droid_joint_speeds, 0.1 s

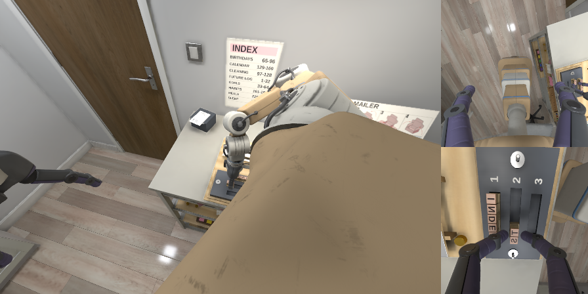R joints 29 74 -70 127 -64 -35 26, 173 -382 76, 0 1 -100, -27 96 1, 19, tips 0 -18 146, 0 18 147. L joints 131 -12 -108 80 -70 44 -87, 347 -2 408, 0 0 -100, 0 -100 0, 126, tips 0 75 146, 0 -74 147. Torso joints 653. Base. Head -60 50. Camera 53 -70 698, 32 -56 -77, -87 -50 0

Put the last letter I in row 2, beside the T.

[0.28, 0.14, 0.15, 0.44, -0.52, 0.22, 0.52, 0.84, 0.000, 0.000, 0.000, 0.000, 0.000, 0.000, 0.00, 0.00, 0.00, 0.00, 0.00, 0.00, 0.00, 0.00, 0.000, 0.000, 0.000, 0.000, 0.000, 0.000, 0.000, 0.000, 0.000, 0.00, 0.00, 0.00]
